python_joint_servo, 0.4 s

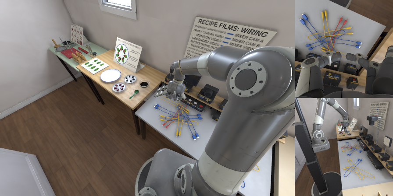R joints -9 18 15 110 -22 61 -79, 512 187 260, 0 0 -100, 0 100 0, 12, tips 0 -19 158, 30 125 157, 0 16 160, -30 125 157. Torso joints 824. Base. Head 22 52. Camera 10 185 866, 57 23 -79, 38 -93 0
arm.servo_j([-0.161, 0.315, 0.268, 1.925, -0.390, 1.071, -1.381])
arm.gripper.move(0.012)
arm.move_thumb(0.000, -0.019, 0.158)
arm.move_index(0.030, 0.125, 0.157)
arm.move_middle(0.000, 0.016, 0.160)
arm.move_ring(-0.030, 0.125, 0.157)
torso.move(0.824)
base.move(0.000, 0.000, 0.000)
head.move(0.386, 0.906)

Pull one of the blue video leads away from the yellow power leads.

arm.servo_j([-0.162, 0.316, 0.268, 1.925, -0.391, 1.069, -1.378])
base.move(0.008, -0.001, -0.141)
